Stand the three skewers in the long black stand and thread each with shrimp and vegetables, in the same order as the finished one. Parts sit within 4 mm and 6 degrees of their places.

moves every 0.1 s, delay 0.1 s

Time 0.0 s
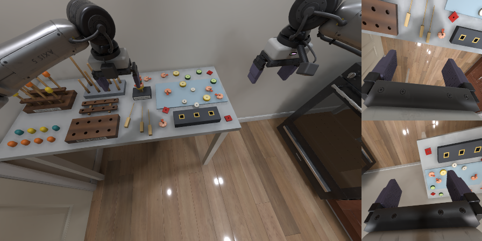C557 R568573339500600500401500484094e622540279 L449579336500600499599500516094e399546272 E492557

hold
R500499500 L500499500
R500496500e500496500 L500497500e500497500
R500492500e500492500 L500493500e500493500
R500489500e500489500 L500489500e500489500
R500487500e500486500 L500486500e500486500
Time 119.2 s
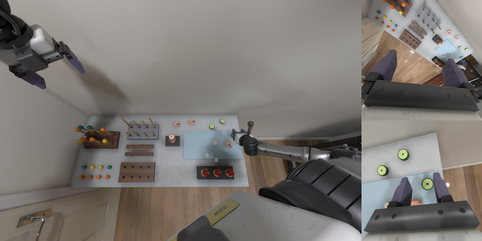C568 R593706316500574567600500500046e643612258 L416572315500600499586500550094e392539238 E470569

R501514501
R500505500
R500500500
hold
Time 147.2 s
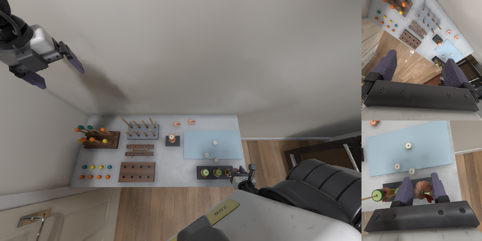C569 R575689255499574567600500501038e647614231 L418574313500600499587500550094e394540236 E470569

R500526500500500500509
R500516499
hold
hold
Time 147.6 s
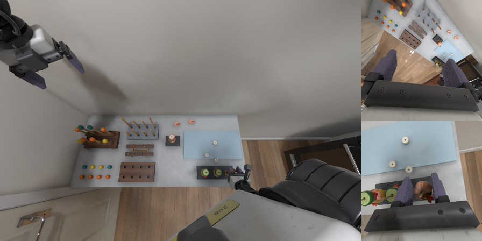C569 R575698254499574567600500501042e643618229 L418574313500600499587500550094e394540236 E470569

hold
hold
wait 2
R500488499
R499476500500501500500
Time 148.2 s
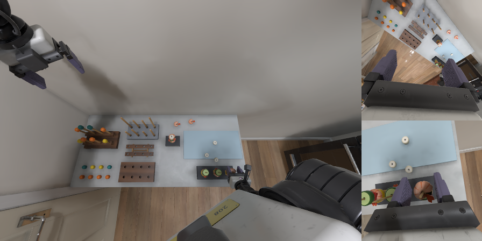C569 R575697254500574567600500501047e643618229 L418574313500600499587500550094e394540236 E470569

R494469509500504500500e504495506
R486471521500508500500
R478487534500511500500
R474505542500514500500
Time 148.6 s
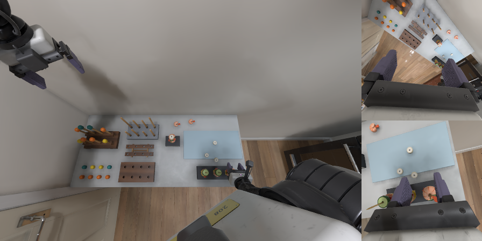C569 R571685260505574567600500493047e645617231 L418574313500600499587500550094e394540236 E470569

R472515546500515500500
R473517546500515500500
R473518545500514500500
R473517545500514500500
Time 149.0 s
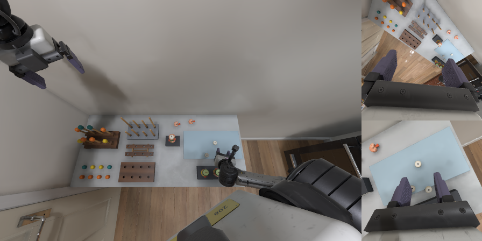C568 R558689282519574564596500472047e628632234 L416572315500600499586500550094e392538238 E470569

R473517545500514500500
R473517545500514500500
R473517544500514500500
R473517544500515500500
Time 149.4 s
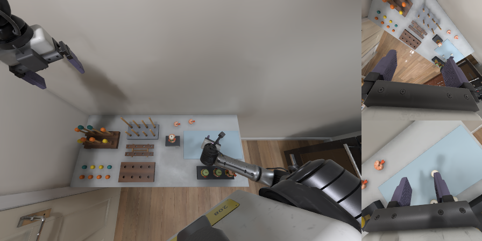C569 R548699299532574559588500452047e610649238 L418574313500600499587500550094e394540236 E470569

R473517544500515500500
R473517545500514500500
R473517544500514501500
R473517544501514501500
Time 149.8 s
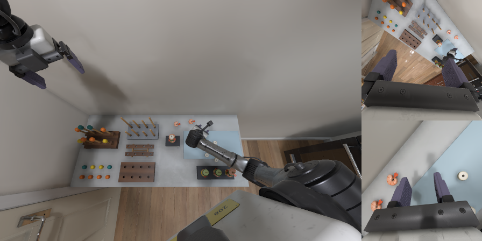C569 R537706318544574550575499434047e587656249 L418574313500600499587500550094e394540236 E470569

R473516543501514500500
R475515541500513500500
R479513533499511500500
R486510524500508500500
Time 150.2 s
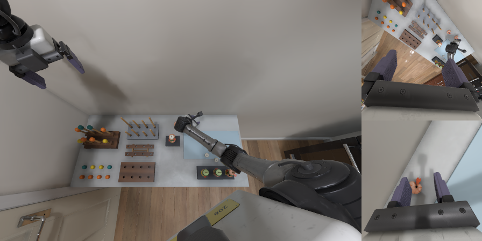C569 R527713334553574542562500422047e563656264 L418574313500600499587500550094e394540236 E470569

R493505512
hold
hold
hold
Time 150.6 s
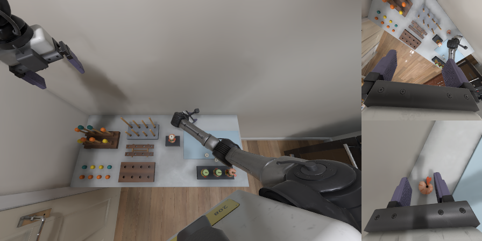C569 R523715340556574538556500417047e554653271 L418574313500600499587500550094e394540236 E470569

hold
R500508500
R500516500
R500520499
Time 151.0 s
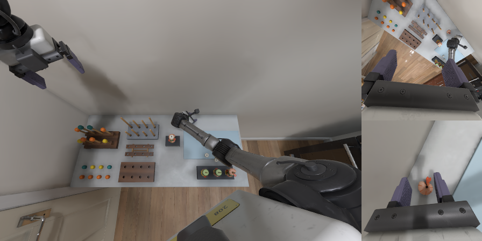C569 R523717340556574538557500418047e554653271 L418574313500600499587500550094e394540236 E470569

R500519499500500500497
R499517500
R499514500
R500508500
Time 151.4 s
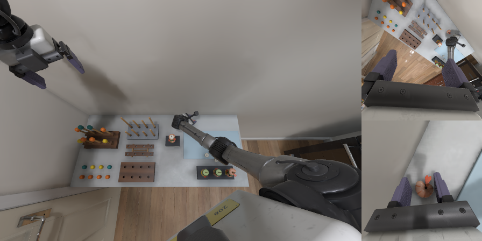C569 R523725340556574538556500417044e549651273 L418574313500600499587500550094e394540236 E470569

R500502500500500501497
hold
R500500500500500500497
hold
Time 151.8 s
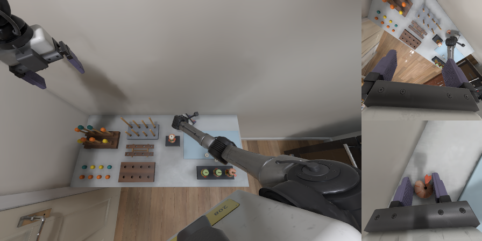C569 R523726340555574538556501417041e548651273 L418574313500600499587500550094e394540236 E470569

R500500500500500500497
hold
hold
R500500500500500500497
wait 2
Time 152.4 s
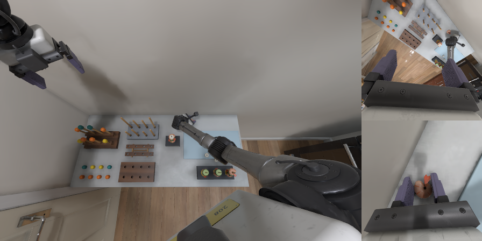C569 R523726340555574538556500417036e548651273 L418574313500600499587500550094e394540236 E470569

R501490499
R502478496
R507470485500498500500
R511467472499495500500
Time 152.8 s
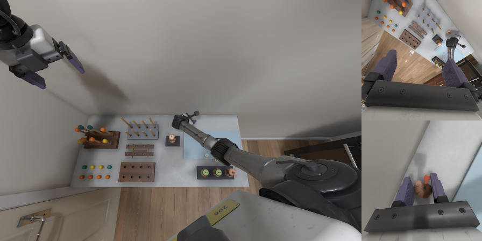C569 R523722339555574538556501417036e552652271 L418574313500600499587500550094e394540236 E470569

R515469462499493499500
R516471458500493499500
R517473456500493500500
R518474455500493500500
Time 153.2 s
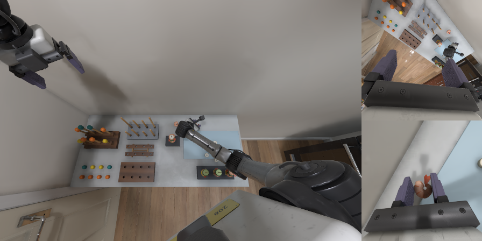C569 R529707323551574543564500423036e568657258 L418574313500600499587500550094e394540236 E470569

R518474456500493499500
R517474456500493499500
R517474456500493500500e534494468
R517475456500493500500e532492466
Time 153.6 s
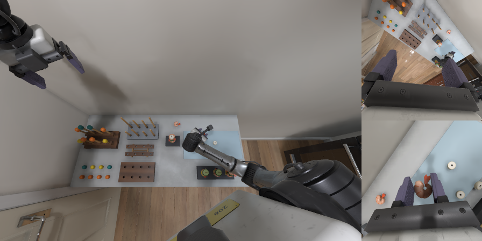C569 R536696304546575548572500431036e585657245 L418574313500600499587500550094e394540236 E470569

R517475456500493499500e526491456
R517475455500493499500e520488445
R518477453500493500500e522484446
R518479453501493500500e524478447
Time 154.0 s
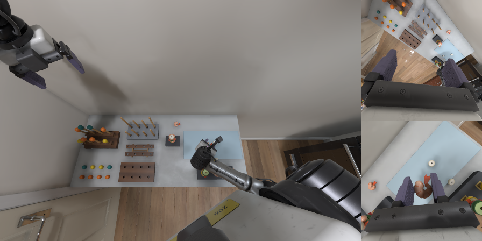C569 R543685285541575552579500439036e596653226 L418574313500600499587500550094e394541236 E470569

R519484453501492499500e528474453
R519488451500492499500
R519493452500493499500
R518497455500494500500
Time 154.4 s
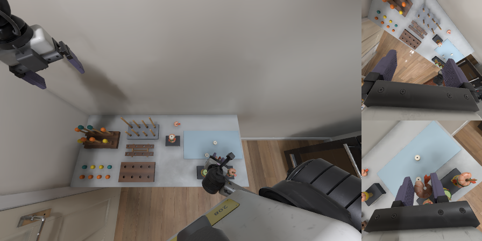C569 R550679268536574557585500447036e608643207 L418574313500600499587500550094e394540236 E470569

R513505466500495500500
R508511480500497500500
R503509492
hold
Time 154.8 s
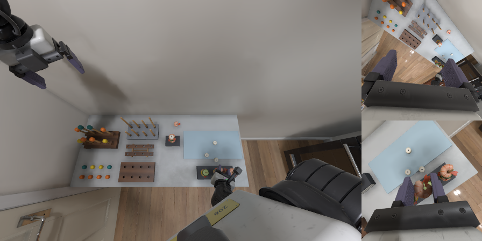C569 R556681253531574559588500453036e618633201 L418574313500600499587500550094e394540236 E470569

hold
hold
R499506500
R500512500
R500514500
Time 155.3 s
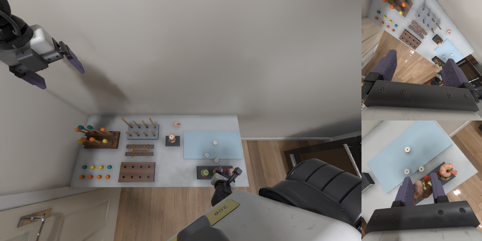C569 R556682253531574559588500453036e618633201 L418574313500600499587500550094e394540236 E470569

R500515500
R500521499
R500526500
R500524500
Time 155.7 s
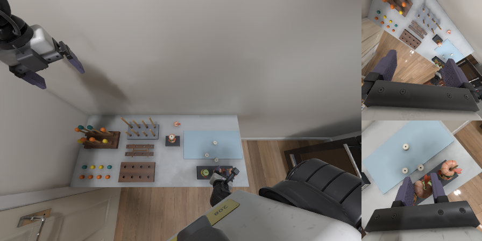C569 R556690252531574559588500453036e617634202 L418574313500600499587500550094e394540236 E470569

R499518500500500500509
R500510499
hold
hold
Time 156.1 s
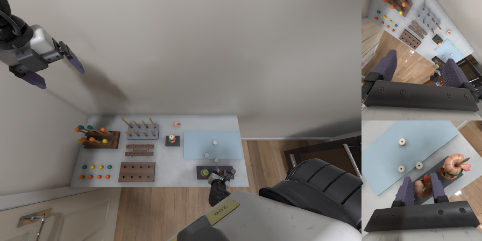C569 R556697252532574559588500453036e616636203 L418574313500600499587500550094e394540236 E470569

hold
hold
R500489499
R498477500500499500500
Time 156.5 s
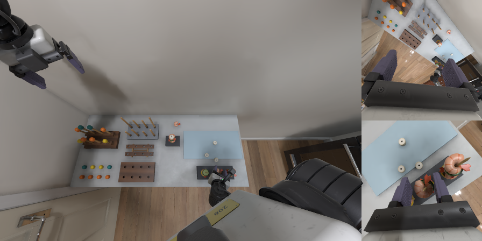C569 R556697252532574559588500453045e616636203 L418574313500600499587500550094e394540236 E470569

R494466504500497500500
R488460512500495500503
R479466525500490500500
R471477536500486500500
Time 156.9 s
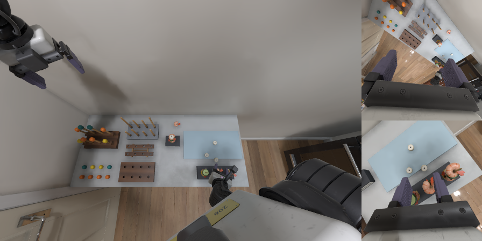C569 R553682255528574561591500458046e617635202 L418574313500600499587500550094e394540236 E470569

R467485542500485500500
R467489543500484500500
R467491544501484500500
R467492544501484500500
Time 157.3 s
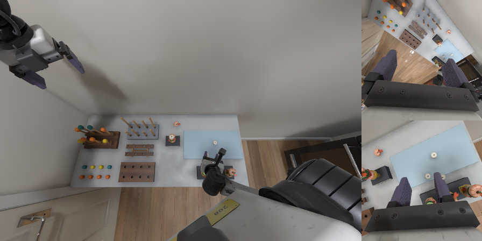C569 R539676273514574565598500480048e611644215 L418574313500600499587500550094e394540236 E470569

R466495544500483500500
R467500543500483501500
R468506543500483501500
R468511542500482500500
